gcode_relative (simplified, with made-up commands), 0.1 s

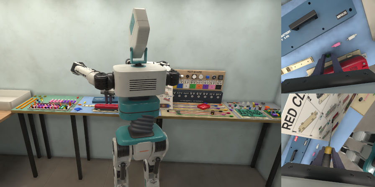R 401 -1 170, 0 0 -100, -99 -13 0, 29. L 466 181 17, 0 0 -100, -51 -86 0, 26. Base. Camera -1049 264 712, 91 -23 -35, -24 -97 2

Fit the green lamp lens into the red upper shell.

T1 G91 G1 X0.0 Y0.0 Z0.0 A0.0 B0.0 C0.0 S0.0
T2 G91 G1 X0.0 Y0.0 Z0.0 A0.0 B0.0 C0.0 S0.2
